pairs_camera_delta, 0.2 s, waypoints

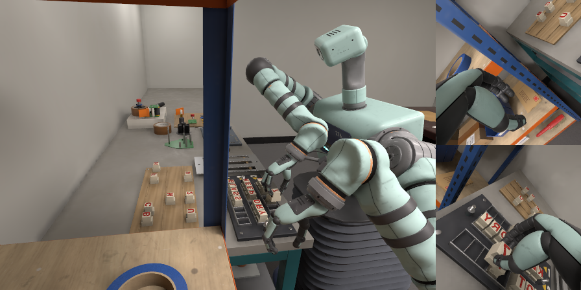R 174 138 734, -2 93 37, -99 4 -14, 18, tips 13 24 104, 18 54 105, 4 55 105. L 129 191 469, -2 93 38, 99 -4 15, 34, tips 13 -16 104, 18 -63 106, 4 -63 105. Base. Camera 470, 2 -93 -37

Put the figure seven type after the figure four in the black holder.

R: position x=+0 y=+0 z=+0 rotation rx=+0.0 ry=+0.0 rz=-0.1 grip=-15 thumb thumb_x=+1 thumb_y=+10 thumb_z=-3 index index_x=+0 index_y=-7 index_z=-2 middle middle_x=+0 middle_y=-3 middle_z=-1 | L: position x=+0 y=+0 z=+0 grip=+1 thumb thumb_x=+0 thumb_y=+0 thumb_z=+0 index index_x=+0 index_y=+0 index_z=+0 middle middle_x=+0 middle_y=+0 middle_z=+0 | base forward=+0 left=+0 turn_left=+0.0
